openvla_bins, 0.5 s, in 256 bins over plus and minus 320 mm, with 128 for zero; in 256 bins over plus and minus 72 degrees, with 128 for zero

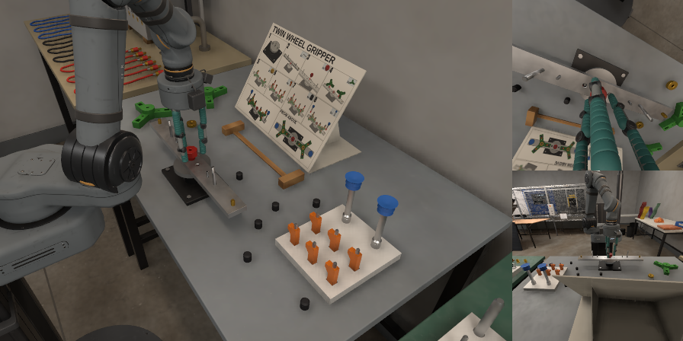R -165 -52 979, 1 79 61, -98 12 -13, 45. Base. Camera 1523, 0 -78 -63

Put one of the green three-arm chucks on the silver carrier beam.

115 98 133 128 115 118 114 128 128 128
